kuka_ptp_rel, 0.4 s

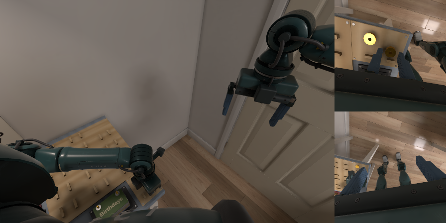R joints 97 25 -86 93 -83 97 -111, 464 -74 336, 0 0 -100, 0 -100 0, 110. L joints 29 47 -69 119 -137 85 37, 299 176 30, 0 0 -100, -49 -87 0, 34. Torso joints 501. Base. Head 20 43. Camera 107 29 629, 69 25 -68, 34 -94 0

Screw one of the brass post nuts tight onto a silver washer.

L: PTP_REL {A1 -0.74, A2 -0.52, A3 -0.60, A4 -1.75, A5 -1.07, A6 -1.54, A7 -0.45}
